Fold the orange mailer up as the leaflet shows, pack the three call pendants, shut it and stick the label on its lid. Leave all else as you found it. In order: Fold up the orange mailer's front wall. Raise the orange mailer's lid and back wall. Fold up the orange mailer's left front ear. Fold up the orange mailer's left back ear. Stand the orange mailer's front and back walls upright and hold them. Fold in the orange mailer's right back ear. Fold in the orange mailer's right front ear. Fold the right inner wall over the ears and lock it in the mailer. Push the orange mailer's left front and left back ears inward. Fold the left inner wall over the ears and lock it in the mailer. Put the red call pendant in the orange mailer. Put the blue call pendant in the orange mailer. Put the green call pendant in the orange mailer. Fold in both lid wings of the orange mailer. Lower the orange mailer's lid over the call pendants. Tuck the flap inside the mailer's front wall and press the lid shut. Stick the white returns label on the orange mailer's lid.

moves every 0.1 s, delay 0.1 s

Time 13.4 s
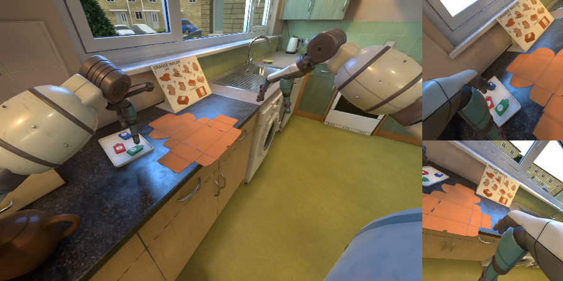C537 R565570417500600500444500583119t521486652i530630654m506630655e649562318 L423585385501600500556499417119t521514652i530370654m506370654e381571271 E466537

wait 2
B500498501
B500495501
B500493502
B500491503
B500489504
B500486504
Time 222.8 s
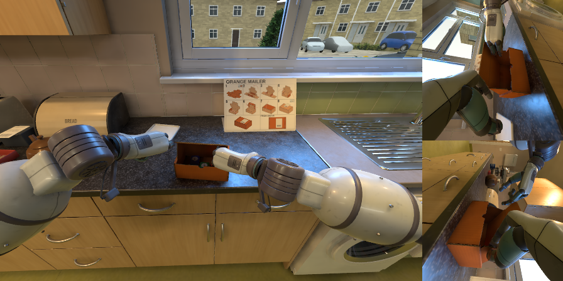C534 R514595375502545589404478514000t520541653i526558653m508556578e643585283 L451582367473576558419514444038t521482653i521402655m508446593e358598274 E500534

L499484508476480497500
L499484508476480497500
L500485509477480496500e527473547
L503487511477479496500e519461542
L509489513478479496500e516455538
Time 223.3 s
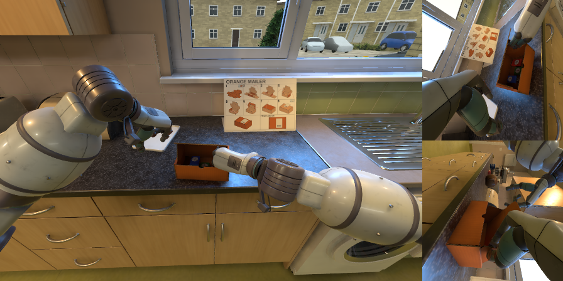C534 R514594375502545589404478514000t520541653i526558653m508556578e643585283 L450576369466592517440493420038t521482653i521402655m508446593e371586299 E500534

Rt507512496 L517491516478479495500e520456536
Rt506507498i501494497 L523494518479480495500e521457533
Rt505504499i501497499 L526496520479480494500e521456530
L527497519480480494500e521459526
Rt505506499i501494498 L529498518481480494500e523463523
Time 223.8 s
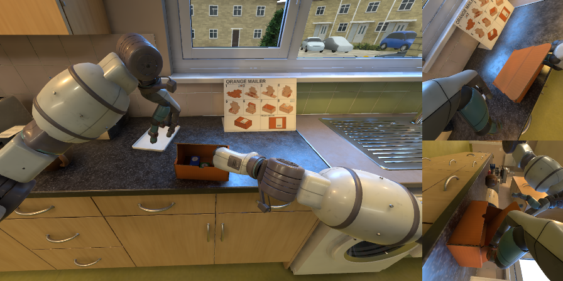C534 R514594375502545589404478514000t521541653i526559653m508556578e643585283 L460573375476592470469464412038t521482653i521402655m508446593e382564315 E500534

Rt503504499i500496498 L536500513485484495500e523465520
L543503508488489497500e523464518
L553505501493494498500e524459517
L560506496496497499500e526454516
L549510492496499500500e521461511
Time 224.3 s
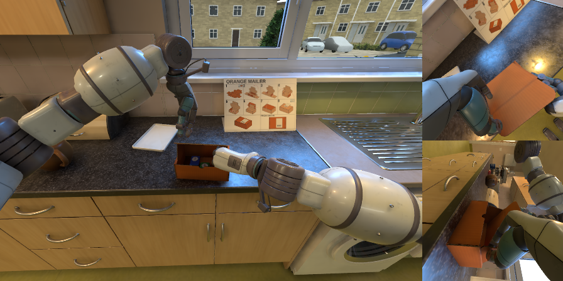C534 R514594375502545589404478514000t522540653i526559653m508556578e643585283 L485574378489583445485444418038t521482653i521402655m508446593e395544325 E500534

L528516490494500500500e513475506
L510514492495500500500e505490502
L501508496e500497500
Ri501495499
Rt502506499
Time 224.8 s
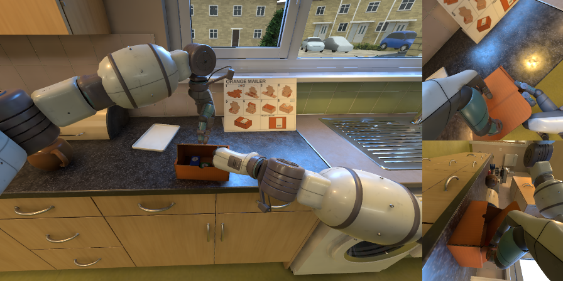C534 R514595375502545589404478514000t522540653i526559653m508556578e643585283 L493578375489579440486439422038t521482653i521402654m508446593e399537326 E500534

hold
Rt502507499i501495498
Rt501505499i500496499
Rt500501500i500499500
Rt500499500i500501500
hold
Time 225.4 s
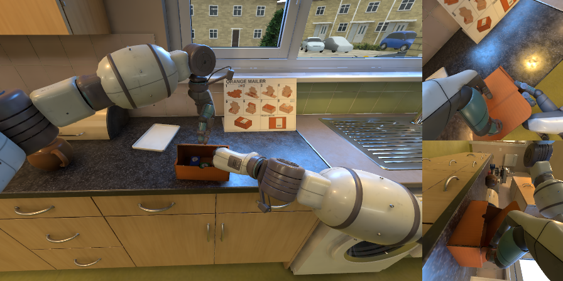C534 R514595375502545589404477514000t522539653i526559653m508556578e643585283 L493578375489580441486440422038t521482653i521402654m508446593e398537326 E500534

Rt500499499i500501500
Ri500501500
Rt500496500i499504500
Rt500493500i498512501m500499505 Li501499501
Rt500491500i497520501m500500507
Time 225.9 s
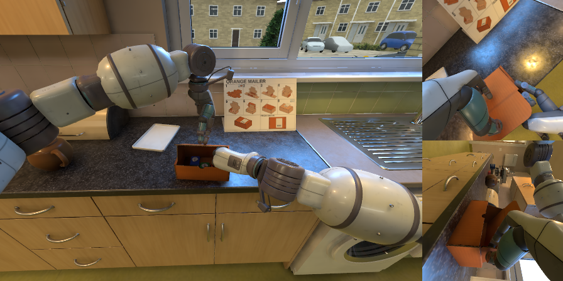C534 R514595375502545589404477514004t522535653i525564653m508555579e643585283 L493578375489580441486440422038t521482653i521402655m508446593e398538326 E500534

Rt500490500i498518501m500499507
Rt500490500i498517500m500497508
Rt500494500i499511500m500498509
Rm500500508 Li500499500
Rt499501500m500502507
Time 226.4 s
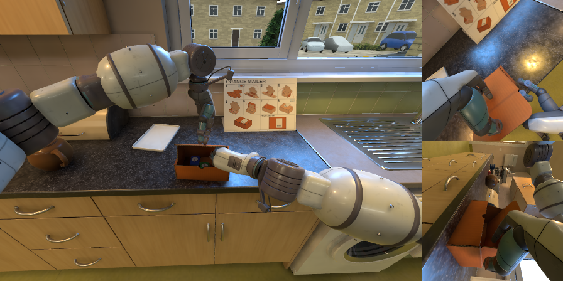C534 R514595375502545589403477513026t522523653i523588654m508552592e643585283 L493578375489580441486440421038t521482653i522402655m508446593e398537326 E500534

Rm500504506
Rt500503500m500504505 Li500499499
Rt500503500 L500502499
R503500500t500503500
R506500500
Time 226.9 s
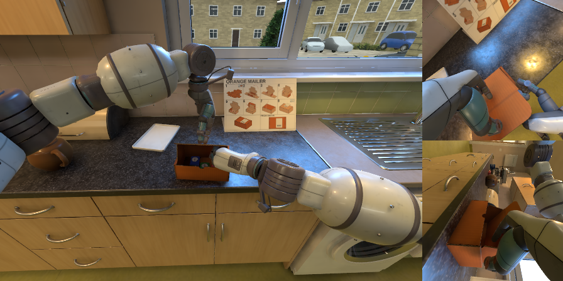C534 R514595375502544590403477513025t521526653i523589654m508556598e644585282 L493578375489580441486440421038t521482653i521402654m508446593e398537326 E500534

R508500500 Li500498501
R508500500m500501500 Li500498501
R508500500m500501499
R507500500m500500498
Rm500500497 Li500497500
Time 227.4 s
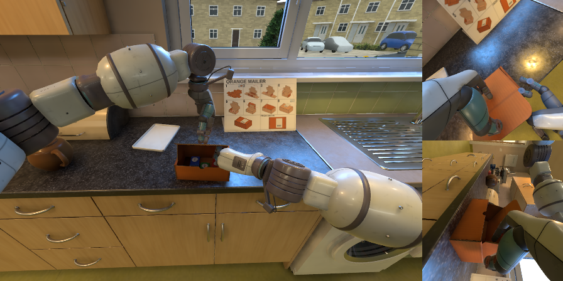C534 R518595374502545590403478513025t521527653i523589654m508557598e646583280 L493578375489580441486440421037t521482653i522403655m508446593e398537326 E500534

R502500501m500499497
Rm500499497
Rm500498497
R500500500i499501500m500497497
R500497493t500503500i500498500m500498499
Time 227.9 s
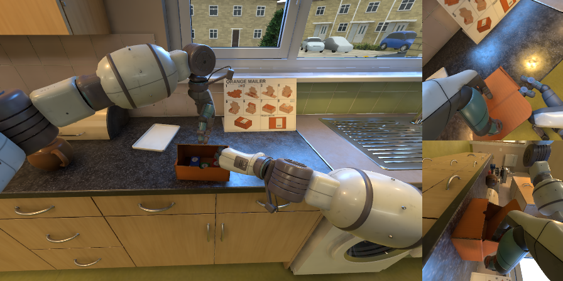C534 R518595374502545589403478513024t521527653i522589654m508555593e647583279 L493578375489580441486440421038t521482653i522402654m508446593e398537326 E500534

R499494484t500504500i500497500
R499491477
R499491474t500503500i500497500
R518492481499499500500t500499500i500500501
R543495492497499500500t500503500i500497500m500500499e533465462
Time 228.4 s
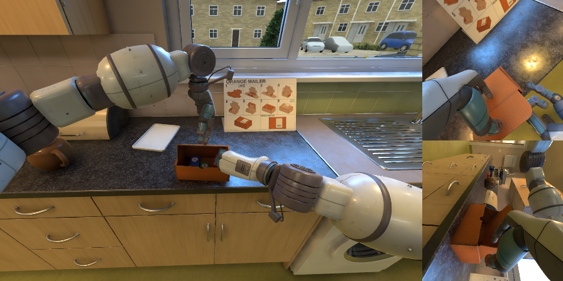C534 R520591364502545589403477513018t522531653i523586655m508554593e650581275 L493578374489580441486440422038t521482653i522401655m508446593e398538326 E500534

R553495505492499499500t500500501i500499500m500501500
R542495513486498499500t500501500i500498499
R526494519482497499500t500506499i501492499m500500499
R514494523479497499500t500501500i500499500m500500501
R507494524478496498500t500505499i500497500m500500499 Li500501500
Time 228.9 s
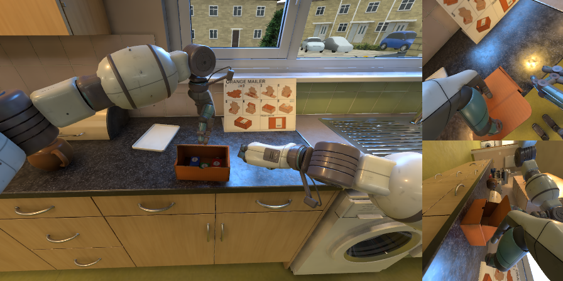C534 R538589370499564577403482514012t522535653i523580654m508554592e660560267 L493578375489580441486440422039t521482653i522400655m508446593e398538326 E500534

R505494524478496498500t499498501i499503501m500500501
R505494526476496498500t500498500
R505494528474496498500e478496539 Li499501500
R502494532472496498500e470501547
R496496538469495498500e459500557
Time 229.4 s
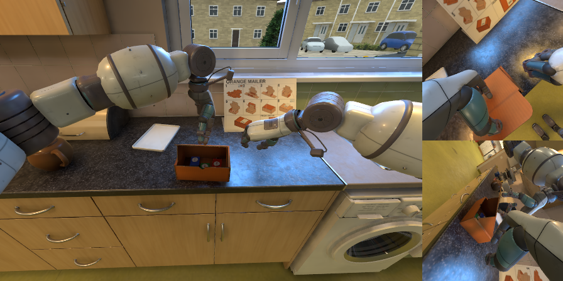C534 R540587384497592540401491512015t521533653i523583655m508554593e651554285 L493578374489580441486440422038t521482653i521401655m508446593e398538326 E500534

R486495545470495498500e447496565 Li500501500
R474498549473496498500e436494569
R465502549477497497500e429494566
R459504546480497497500e424494560 Li500501501
R455505543482498497500e420492553
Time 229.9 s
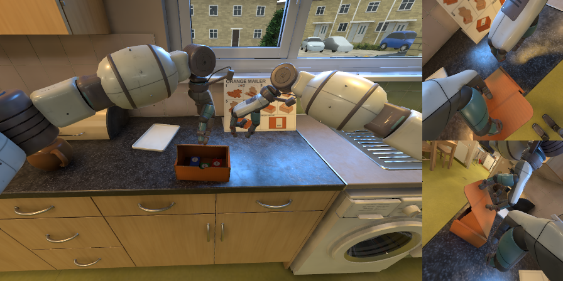C534 R528587403497600501400497507015t521533653i523583655m508554593e620551316 L493578374489580441486440422038t521482653i521402655m508446593e398538326 E500534

R449512533486499498500e425497542
R443522521491499498500e434504531
R438530508e448510521
R435534498499500499500e457515514 Li500500499
R451531490e478515505
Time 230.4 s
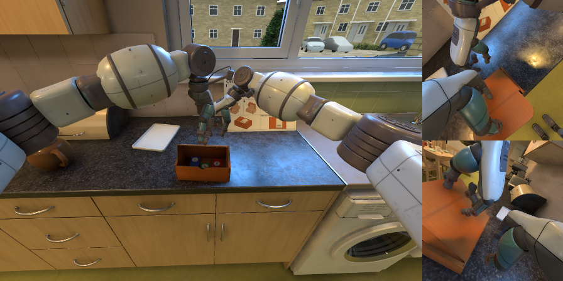C534 R500597411499599485400500505015t521533653i523583655m508554593e588553331 L493578374489580441486440422037t521482653i521402655m508446593e398538326 E500534

R475525485
R496514488
Li500499500
R501502498
Li501499500
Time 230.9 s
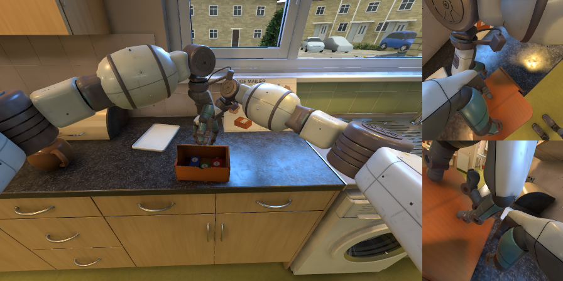C534 R493603407499599486400500505015t521533653i523583655m508554593e588557331 L493578374489580441486440422038t521482653i521402654m508446593e398538326 E500534

hold
hold
R500500496 L498508492508501498500
R500501492t500496501i500504500 L496516484516501497500
R500501490500501500500t500493500i499507499 L493521478521502496500i499499500
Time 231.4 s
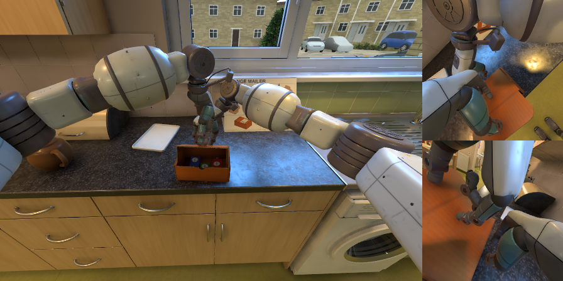C534 R493604406499599486400500505016t521532653i523584655m508554593e589557330 L492581372490585449484448416037t521482653i522402654m508446593e392539323 E500534

R499499491t500490500i499510499 L493520478522502496500
R500499494t500489500i499511500 L495523482521501495500
Rt500488500i499511500 L498527486520500495500
Rt500489500i499510500 L498529488520500495500e473517481
Rt500493500 L499528489521500496500
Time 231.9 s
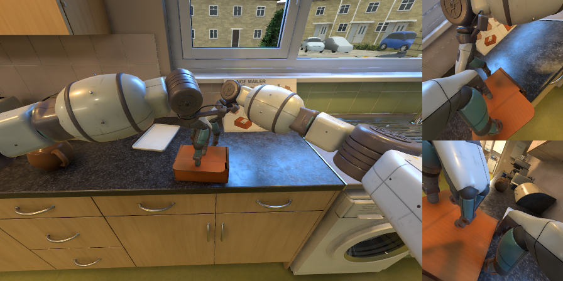C534 R493604403499599486400500506043t521515653i521601654m508554593e592558329 L490594365497599487480487403038t521482653i521402654m508446593e377547314 E500534

L499521491520500496500i500498500
L499513493518500496500
L499511495516501496500i500499501
L499511497516501496500
L500511498516500496500e489518488
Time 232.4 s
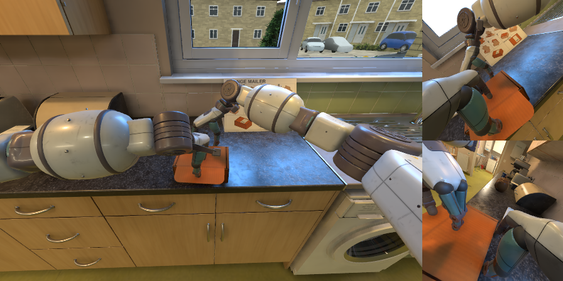C534 R493603403499599486400500506045t521513653i521603654m508554593e592558330 L490599364503599516480516403037t521481653i521401655m508446593e369555307 E500534

L500511499517500497500e490518489
L500511500517500497500t501502500e491520489
L499509500516500497500e493518490
R500501501 L499501500504500499500i501501500
L500492501492500501500
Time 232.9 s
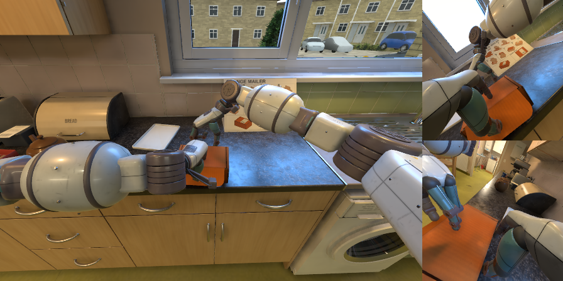C534 R493603403499599486400500506045t521513653i521603654m508554593e592558330 L490600364507593535481536409039t521483653i521401655m508446593e365561303 E500534

L502485504484500503500
Ri501500500 L502481505482500504500t501499501
L501477507482500504500
L501475508483500504500e513472514
L501475508484500503500t500499500e514473513
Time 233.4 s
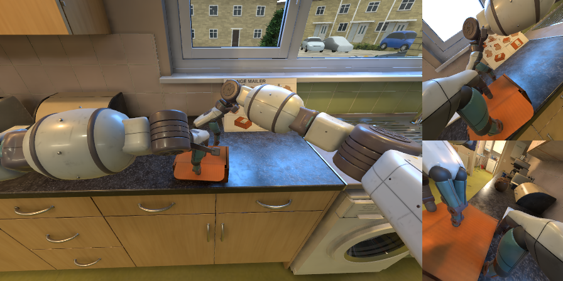C534 R493604403499599486400500506046t521513653i521603654m508554593e592558329 L490592365502600509479510403039t522483654i522402655m508446593e370549309 E500534

L501475507485500503500
L501475505487500503500
L501474503490500502500
L501475502492500502500
Ri500500501 L500476503493500502500
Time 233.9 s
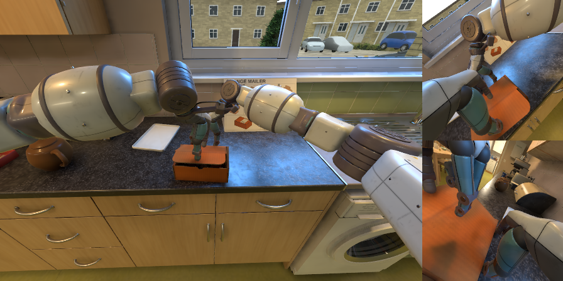C534 R493604403499599486400500506046t521513653i522603654m508554593e592558329 L491579366498599489479488403038t522482654i522402655m508446593e376540313 E500534

L500485502495500501500
hold
hold
Ri500500499
L500500500
R499500500 L499500495504500499500
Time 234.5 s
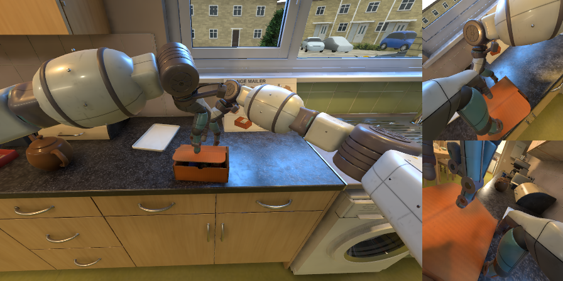C534 R493604403499599486400500506046t521513653i522603655m508554593e592558329 L491576366497599484479484403038t522482654i522402655m508446593e378538315 E500534

R499500499 L497500485511500498500e483500488
R498499498500501500500 L495500476517500497500e477502483
R497499497 L494499471519500496500e476505481
L495501473519501496500e478509482
L496502479519501496500e479511483
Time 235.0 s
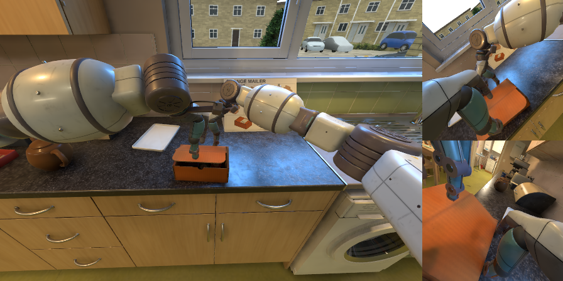C534 R492604403499599486400500507046t521512653i521603654m508554593e592558330 L489576358501600507479507402038t522482654i522402655m508446593e368540307 E500534

R500501500 L498504488519501496500e483514486
L499504498519501495500e489517488
R500500500 L500504505516500496500e492516492
L500505507510500497500
L500504507506500499500
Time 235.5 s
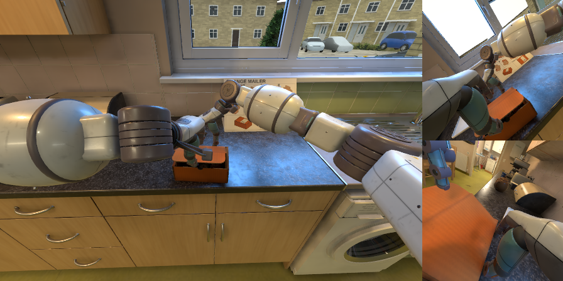C534 R492604403499599486400500507046t521513653i521603654m508554593e592558329 L488577357508592538480539410038t522482654i522402655m508446593e363547302 E500534

L500505506505500499500
L501504506505500499500
L501505506504500499500
L500505507503500499500t499498499
L500506508503500499500t499496499
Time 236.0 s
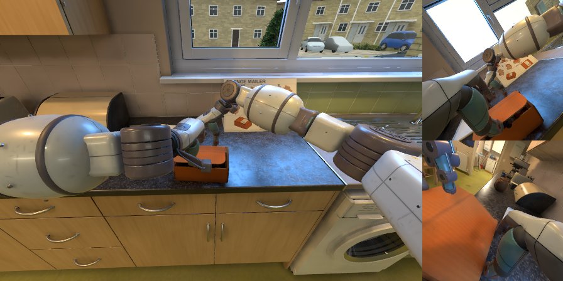C534 R492604403499599486400500507046t520513653i521603654m508554593e592558329 L489579360510589544480545413042t522486654i522402655m508446593e362551301 E500534

Rt502500500i501500501 L500506509504500499500t499494499
L500506509504500500500t499493500
Rt503500500 L500506510504500500500t499492500
L500506510504500499500t499491500
L500507510504500499500t499491500
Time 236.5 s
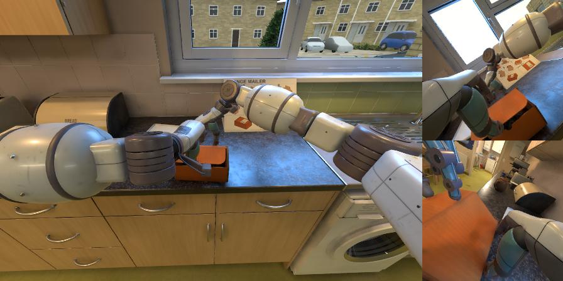C534 R492604403499599486400500507046t520513653i521604655m508554593e592558329 L489581364511586549481550416041t521485653i522402655m508446593e362554301 E500534

Rt503500500i501499500 L500508510503500499500t499491500
Rt503500500 L501509510503500499500e501505500
L501510510503500499500i499500499
L500510510
Rt503501500 L500510511
